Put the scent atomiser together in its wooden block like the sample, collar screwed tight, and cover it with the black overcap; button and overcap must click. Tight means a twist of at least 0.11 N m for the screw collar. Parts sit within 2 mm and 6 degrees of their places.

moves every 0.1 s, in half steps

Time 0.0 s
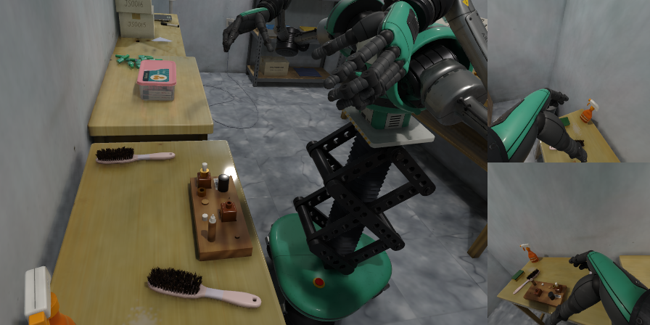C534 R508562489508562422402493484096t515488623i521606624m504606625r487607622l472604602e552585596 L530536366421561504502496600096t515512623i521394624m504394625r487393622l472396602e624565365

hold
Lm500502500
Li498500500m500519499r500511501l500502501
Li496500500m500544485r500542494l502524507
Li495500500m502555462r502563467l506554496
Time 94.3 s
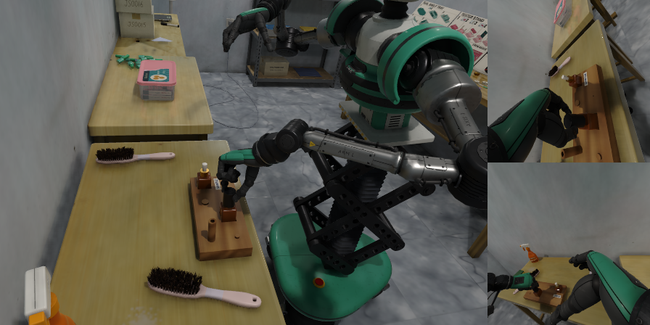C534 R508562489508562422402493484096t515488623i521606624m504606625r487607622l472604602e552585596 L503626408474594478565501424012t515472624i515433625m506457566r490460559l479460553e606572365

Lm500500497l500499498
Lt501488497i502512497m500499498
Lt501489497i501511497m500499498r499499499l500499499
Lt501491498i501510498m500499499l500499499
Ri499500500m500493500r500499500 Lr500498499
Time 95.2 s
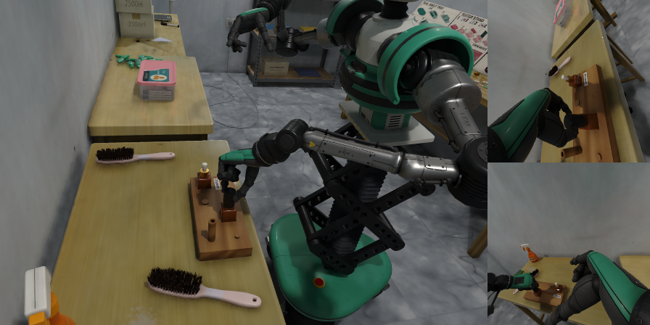C534 R508562489508562422401493484075t515488623i516605624m505552599r488553606l474564607e552585596 L503626409474594478565501424013t515473624i515434625m506455563r490457556l478458551e606572365

Rl505474456
Rm500498493r501499488
Rm500499495r500500498
Rr500500498
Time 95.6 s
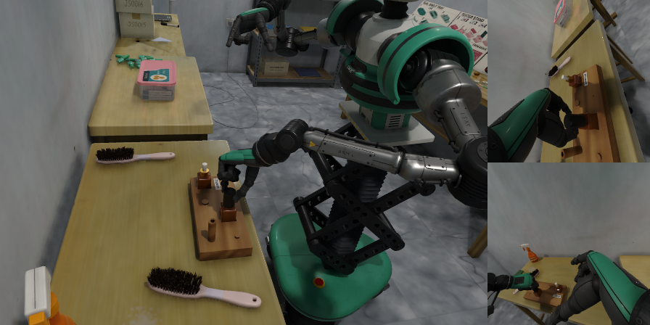C534 R508562489508562422401493484072t515488623i515605624m506543577r490540570l479538563e552585596 L503626409474594478565501424013t515473624i515434625m506455563r490457556l478458551e606572365

Rr500500498l500500498 Lt500491498i501508498
Rr500500498 Lt500492498i501507498
Rr500500498l500500498 Lt500493498
hold
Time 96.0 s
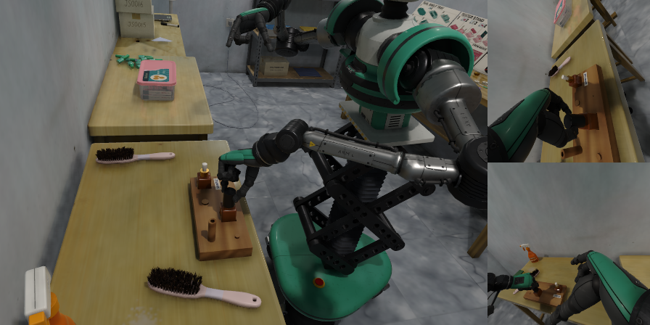C534 R508562489508562422402493484072t515488623i515605624m506543575r490540567l479538561e552585596 L503626409474594478565501424014t515473624i515433625m506455563r490457556l478458551e606572365

R500502497t500504501i500491502l500501498 Lt500492498
R500512486t500509502i500485502 L501500501t500490498i501509498
R500528472501498499500t500511501i500484501 L501502501t501488497i502511497
R499550450503498497500t500513500i500489500 L500502500
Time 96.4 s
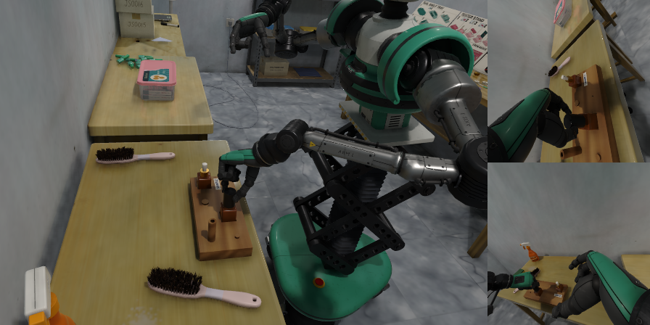C534 R508566485510562422402494483053t515498625i515589626m506543575r490540566l478539560e551587594 L503626409474594478565501424013t515473624i516433625m506455563r490457556l478458551e606572365

R496568434504498496500t500510500i500490500 L500502500t501488497i502512497
R495576424504498496500t500511500i500495500 L500502500
R496578422501498496500t500505500i500496500 L500502500
R496578422501498496500t500503500
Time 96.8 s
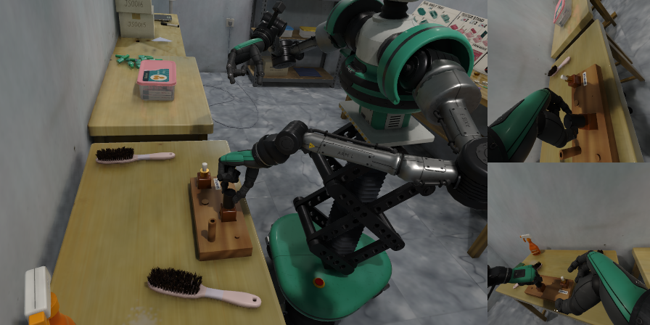C534 R507582469513563424402498481039t515509625i515582626m506543575r490540566l478539560e547594583 L503627409474594478565501424013t515473624i516434625m506455563r490457556l478458551e606572365

R496578422504498496500t500503500
R496576422504498496500t500499500
R496576422503498497500t500505500i500493500m500500499r500500499 L500500500i501511497
R495578424503498497500t500502500i500500499r500501500
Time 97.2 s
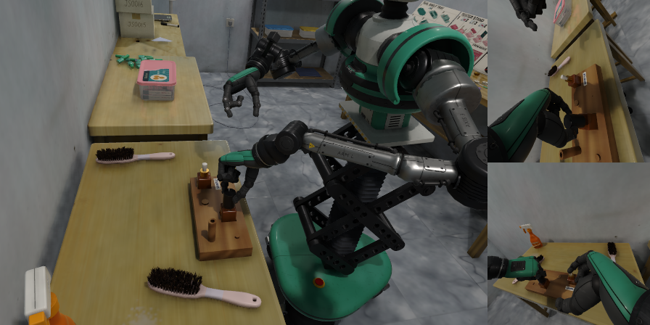C534 R506598453517565426402502479034t515511625i515578626m506543574r490540566l478539560e545601571 L503627409474594478565501424013t515473624i516434625m506455563r490457556l478458551e606572365

R495578424503498497500i500502500r500501500e505530434
R495578424504500496500i500504500r500500501
R496576425503500497500
R498566435501500499500
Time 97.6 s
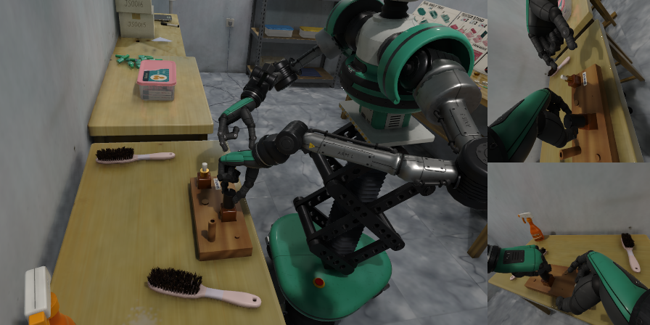C534 R505614437520566428403505478035t515512625i515582625m506543574r490540567l478539560e546606557 L503627409474594478565501424013t515473624i516434625m506455563r490457556l478458551e606572365

R497556446501500499500
R499548453e500504460
R500544458e493494470
R500536466
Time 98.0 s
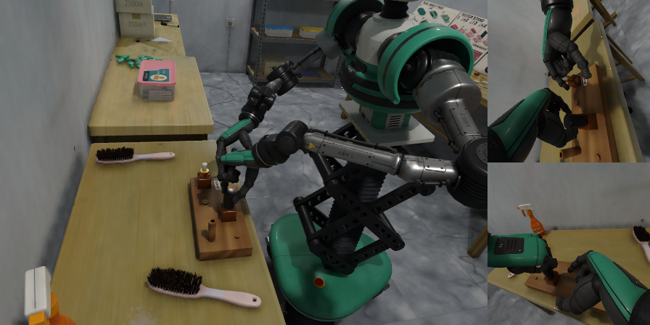C534 R505624427520566428403506478035t515512625i515582625m506543574r490540567l478539560e545607549 L503627409474594478565501424013t515473624i516434625m506455563r490457556l478458551e606572365

R499526476
R501514487
hold
R500500500
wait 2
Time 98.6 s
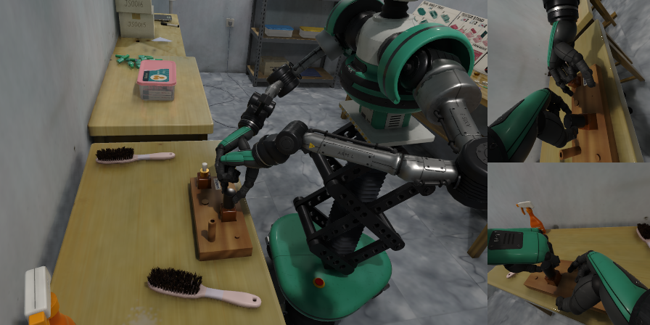C534 R504627425520566428403506478035t515512625i515582625m506543574r490540567l478539560e545607546 L503627409474594478565501424013t515473624i516434625m506455563r490457556l478458551e606572365

R497504489 Lt501489498i501510498
R496510479
R492518469
R490522465 Lt501491498i501509498
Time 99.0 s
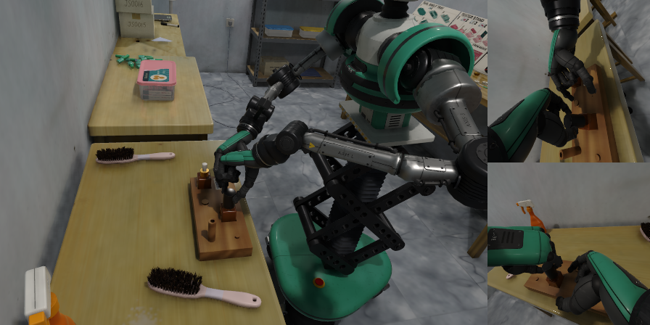C534 R503629421520566428403506478035t515512625i515582625m506543574r490540567l478539560e545606542 L503627409474594478565501424013t515473624i515433625m506455563r490457556l478458551e606572365

R492522460 Lt501493498i501507498
R493520462 Lt501495499i501505499m500500501r499500501l500500501
R492520466 Lt501496499i501504499m500500502l501501502
R493518470e497490469 Lt500494499i500505499r500501502
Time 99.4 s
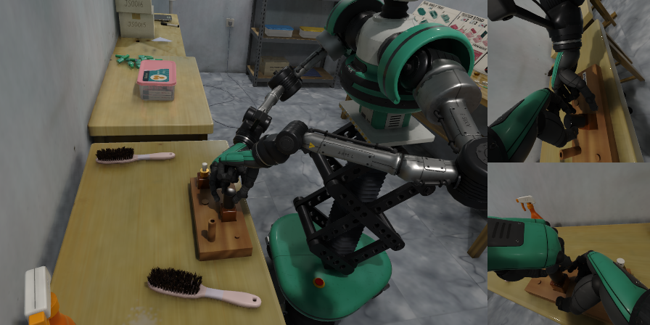C534 R502634413520566428403506478035t515512625i515582625m506543574r490540567l478539560e546605534 L503627409474594478565501424014t515473624i516433625m506455564r490457557l478458552e606572365

R494516475e493486476 Lm500500502
R496514482e493486482 Lt501493498i501507498m500500501
R496514487e493488487
R497514491e494490491 Lt501494499i501506499m500500499r500499499
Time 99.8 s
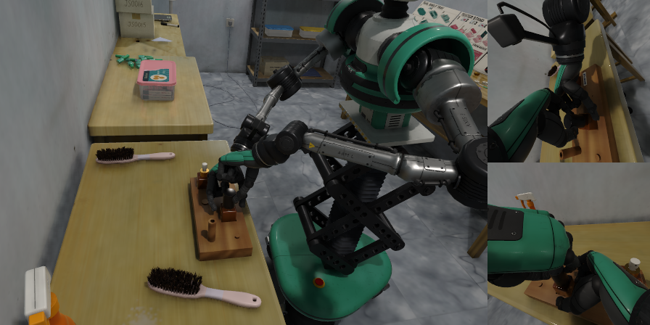C534 R501637409520566428403506478035t515512625i515582625m506543574r490540567l478539560e544602529 L503627409474594478565501424014t515473624i516433625m506455565r490458558l479459552e606572365

R497508494e497494494 Lt501491498i501508498
R500500497 Lt501487497i501512497l500499499
Lt501488497i501511497m500500499r500500499
Rt500503500i500497500
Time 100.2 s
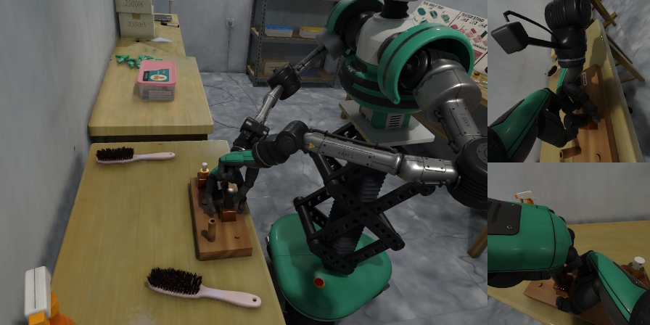C534 R500638408520566428403506478035t515512625i515582625m506543574r490540567l478539560e544602528 L503627409474594478565501424013t515473624i515433625m506455564r490457557l478458552e606572365

Rt500508500i500492500 Lt501489498i501510498r499500499l500500499
Rt500512500i500488500 Lt501490498m500499499
Rt500511500i500488500
Rt500504499i500495499r500500499 Lt501492498i502508498r500499499
